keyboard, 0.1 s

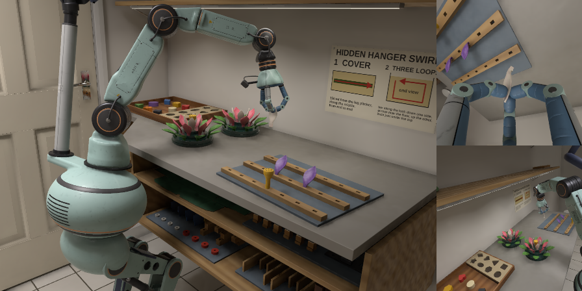R 204 318 1330, 18 96 -22, 41 13 90, 3, tips 0 -11 133, 7 5 132, -7 5 132. Base. Camera 499, 1 32 95, 100 -2 0

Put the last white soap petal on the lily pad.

> r3 w27 q2 x3
